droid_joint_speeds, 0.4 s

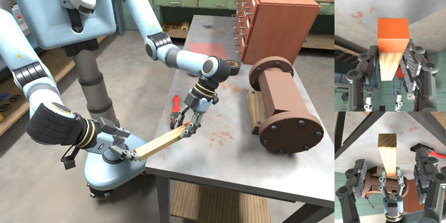R joints 41 -7 67 33 -102 -76, 580 -39 1023, 0 61 -79, -100 0 0, 68. L joints 40 3 65 34 -101 -82, 583 145 978, 2 -52 -85, 100 4 1, 32. Torso joints 569. Camera 919 -129 1480, -61 39 -69, 55 84 -1

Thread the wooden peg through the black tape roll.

[0.00, -0.06, -0.18, -0.06, 0.15, -0.09, 0.35, 0.00, 0.00, -0.01, 0.00, 0.00, 0.00, 0.78, 0.000]
